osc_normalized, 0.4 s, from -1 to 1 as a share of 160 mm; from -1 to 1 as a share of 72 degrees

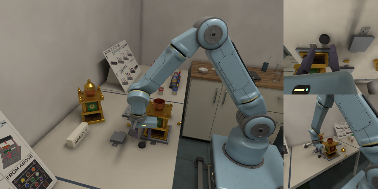R 513 106 59, 0 0 -100, 97 24 0, 42. Base. Camera 347 724 590, 22 -86 -46, -96 -26 3

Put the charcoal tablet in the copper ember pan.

[0.003, 0.002, -0.065, 0.000, 0.000, 0.000, -0.18, 0.000, 0.000, 0.000]
